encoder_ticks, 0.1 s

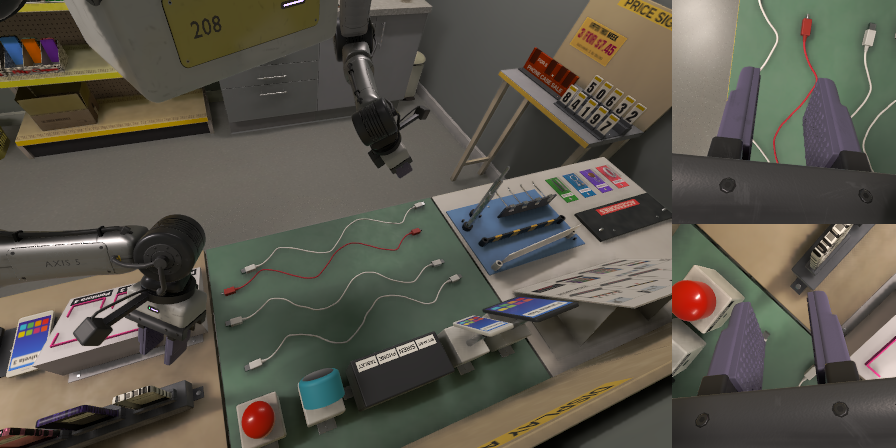R joints -25 42 -37 135 -19 -105 -67, 188 -306 274, 24 -52 -82, -91 -42 0, 32. L joints -32 32 -26 135 -25 -100 -79, 187 306 274, 24 52 -82, 91 -42 0, 32. Torso joints 717. Base. Camera 436 -238 788, -36 47 -81, 71 70 8
1766,2521,1625,3588,1834,856,1288,32,1685,2413,1747,3588,1768,906,1150,32,717,0,0,2048

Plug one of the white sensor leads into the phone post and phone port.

1767,2521,1625,3587,1833,855,1288,32,1684,2413,1748,3588,1769,907,1150,32,717,23,47,1974
